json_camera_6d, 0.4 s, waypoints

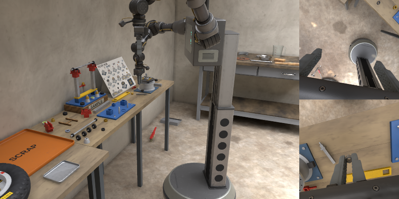R -82 -138 2202, 1 94 34, -41 32 -85, 12. L -52 -251 1370, 0 94 35, -3 -35 94, 110. Base. Camera 785, 0 -94 -35
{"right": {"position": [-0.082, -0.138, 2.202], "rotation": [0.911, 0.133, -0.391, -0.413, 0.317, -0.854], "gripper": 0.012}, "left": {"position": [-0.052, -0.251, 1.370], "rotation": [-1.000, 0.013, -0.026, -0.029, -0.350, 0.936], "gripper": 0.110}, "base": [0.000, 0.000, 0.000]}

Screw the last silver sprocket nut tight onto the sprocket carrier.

{"right": {"position": [-0.061, -0.169, 2.256], "rotation": [1.000, -0.013, -0.002, 0.003, 0.349, -0.937], "gripper": 0.000}, "left": {"position": [-0.052, -0.251, 1.370], "rotation": [-1.000, 0.013, -0.026, -0.029, -0.351, 0.936], "gripper": 0.110}, "base": [0.000, 0.000, 0.000]}
